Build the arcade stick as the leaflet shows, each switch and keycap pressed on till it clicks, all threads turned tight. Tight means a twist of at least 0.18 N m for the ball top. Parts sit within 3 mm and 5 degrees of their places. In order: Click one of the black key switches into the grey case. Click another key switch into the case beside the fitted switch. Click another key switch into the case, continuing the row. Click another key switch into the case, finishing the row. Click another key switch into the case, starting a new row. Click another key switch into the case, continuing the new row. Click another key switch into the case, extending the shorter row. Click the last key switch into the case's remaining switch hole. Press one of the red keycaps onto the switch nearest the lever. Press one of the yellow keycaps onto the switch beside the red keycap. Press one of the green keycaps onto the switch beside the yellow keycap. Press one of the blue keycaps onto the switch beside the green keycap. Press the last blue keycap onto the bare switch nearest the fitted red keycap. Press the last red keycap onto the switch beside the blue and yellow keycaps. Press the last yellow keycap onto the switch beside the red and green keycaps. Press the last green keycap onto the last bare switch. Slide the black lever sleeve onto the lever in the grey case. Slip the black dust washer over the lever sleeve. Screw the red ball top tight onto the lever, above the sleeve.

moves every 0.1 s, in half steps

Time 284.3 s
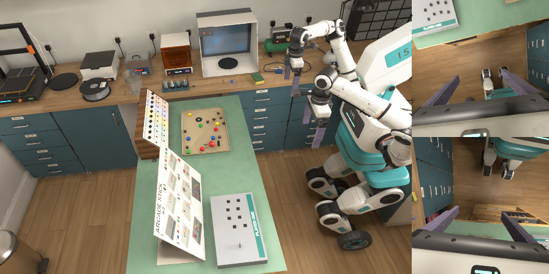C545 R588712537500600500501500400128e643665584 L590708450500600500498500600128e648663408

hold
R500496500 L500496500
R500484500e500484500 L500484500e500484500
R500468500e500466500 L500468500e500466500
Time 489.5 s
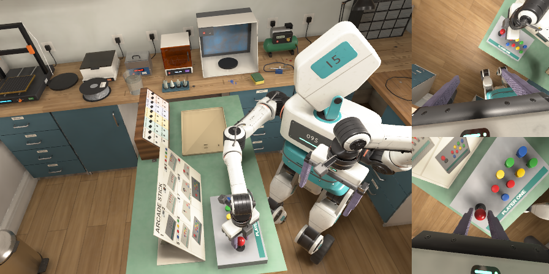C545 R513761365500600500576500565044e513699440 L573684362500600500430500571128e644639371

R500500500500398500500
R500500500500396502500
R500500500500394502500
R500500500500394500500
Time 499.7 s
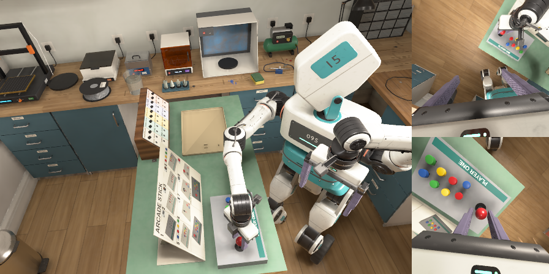C545 R513761365500600500565500424044e513699440 L573684362500600500430500571128e644639371

R500500500500396502500
R500500500500394500500
R500500500500418500500
R500500500500462500500
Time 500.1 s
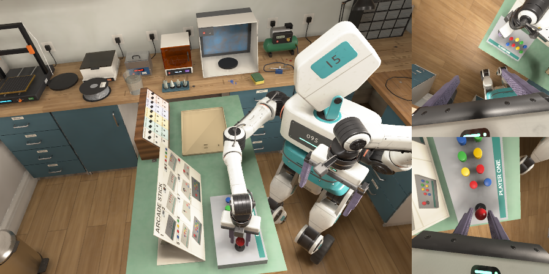C545 R513761365500600500598500480044e513699440 L573684362500600500430500571128e644639371

R500500500
hold
R500500500500500500460
R500500500500500500460
R500500500500502500460
hold
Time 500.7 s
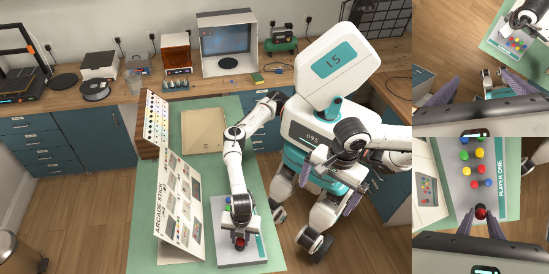C545 R514761365500600500598499480033e513699440 L573684362500600500430500571128e644639371

R498500500500500502464
hold
R498500500500524500500
R498500500500568500500
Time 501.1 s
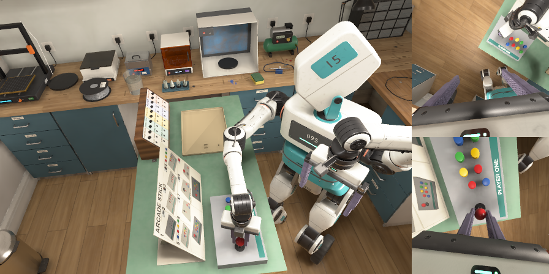C545 R514761365500600500594499467033e513699440 L573684362500600500430500571128e644639371

R496500500500598500500
R496500500500608500500
R496500500500610500500
R496500500500610500500
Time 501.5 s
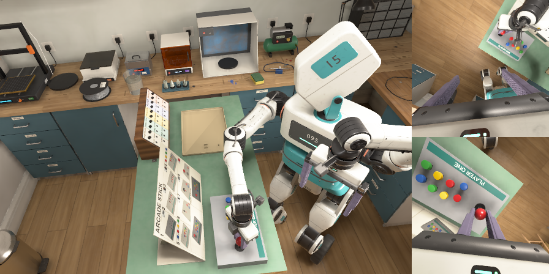C545 R514761364500600500541500409033e513699440 L573684362500600500430500571128e644639371

R496500502500610500500
R496500502500608500500
R494500503500608500500
R494500503500610498500
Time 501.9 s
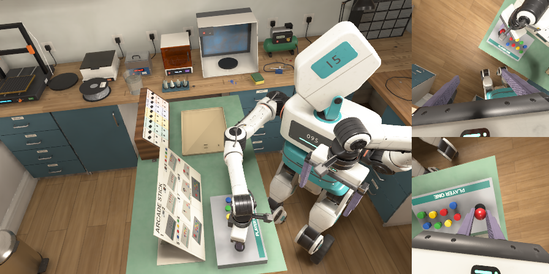C545 R514761364500600500461500408033e513699439 L573685362500600500430500571128e644639371

R494500505500610500500
R494500505500610500500
R496500504500610500500
R496500504502608500500
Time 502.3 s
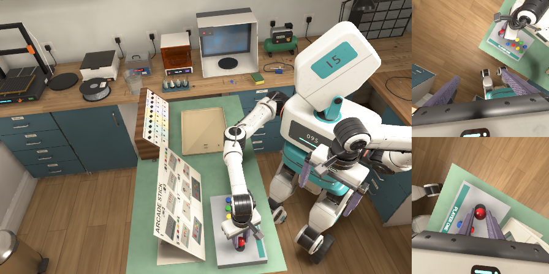C545 R514761364500600499406500466033e513699440 L573685362500600500430500571128e644639371

R496500504502608500500
R497500506502610500500
R497500506502610498500
R499500506500608498500
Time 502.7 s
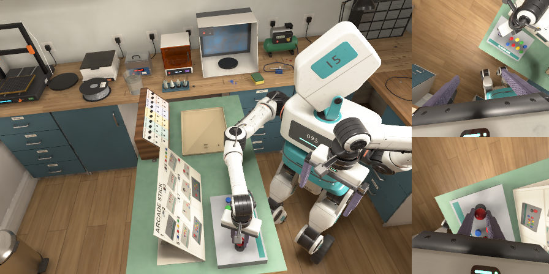C545 R513761364499600500411500546033e513699439 L573685362500600500430500571128e644639371

R499500506500608498500
R499500506500608498500
R500500504500610498500
R500500504500610498500
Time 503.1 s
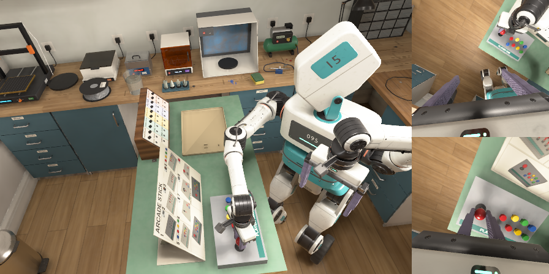C545 R513761364499600500473500596033e513698439 L573685362500600500430500571128e644639371

R500500504500608498500
R500500504498608498500
R500500504498608498500
R500500502498608498500
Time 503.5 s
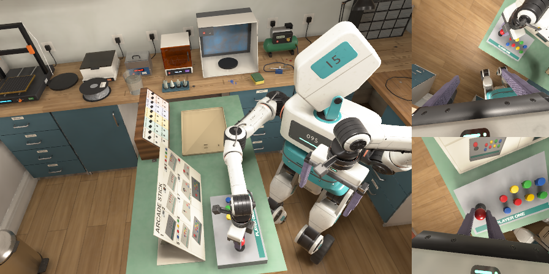C545 R513761364500600500552500585033e513698440 L573685362500600500430500571128e644639371

R500500502500610500500
R500498502500610500500
R498498502500584500500
R498498500500538500500
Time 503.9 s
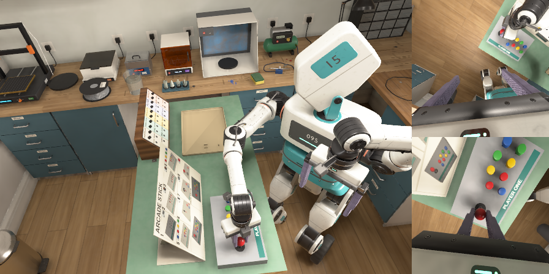C545 R513761365500600500594500533033e513698440 L573685362500600500430500571128e644639371

R498498500500510500500
hold
hold
R498498500500498500511
hold
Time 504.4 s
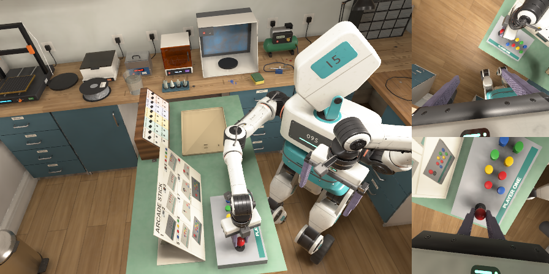C545 R513761365500600500595500532033e513698440 L573684362500600500430500571128e644639371

hold
hold
hold
R502500500500500500500
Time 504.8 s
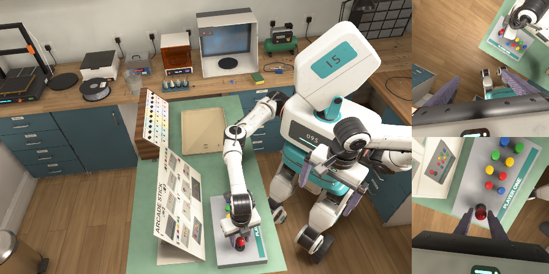C545 R513761365500600500595500532044e513698440 L573684362500600500430500571128e644639371

R502502500500492500500
R500502500500476500500
R500502500500450500500
R500500500500420500500
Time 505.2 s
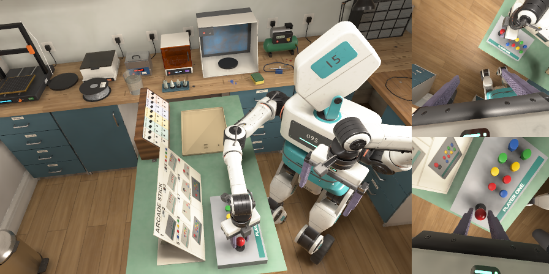C545 R513761365500600500586500550044e513698440 L573684362500600500430500571128e644639371

R500500500500402500500
R500500500500396502500
R500500500500394502500
R500500500500394500500
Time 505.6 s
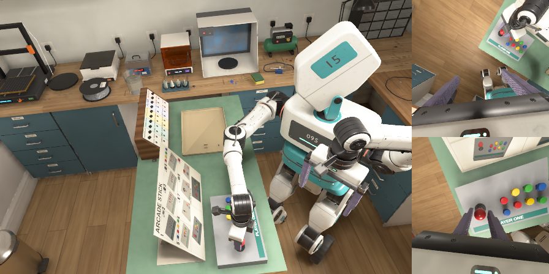C545 R513761365500600500526500596044e513698440 L573684362500600500430500571128e644639371

R500500500500396500500
R500500500500396500500
R500500500500394500500
R500500500500394500500
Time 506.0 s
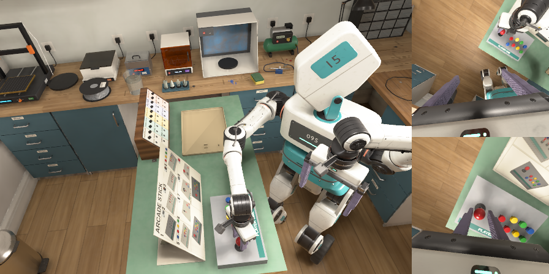C545 R513761365500600500449500586044e513699440 L573684362500600500430500571128e644639371

R500500500500396502500
R500500500500396502500
R500500500500394500500
R500500500500394500500
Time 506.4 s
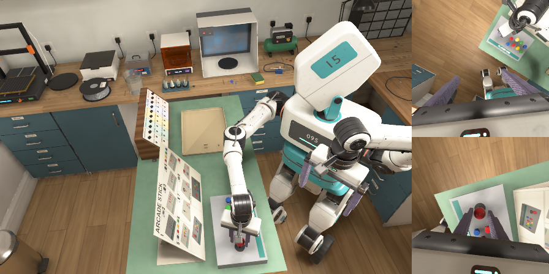C545 R513761365500600500403500523044e513699440 L573684362500600500430500571128e644639371

R500500500500396500500
R500500500500396500500
R500500500500394500500
R500500500500394500500
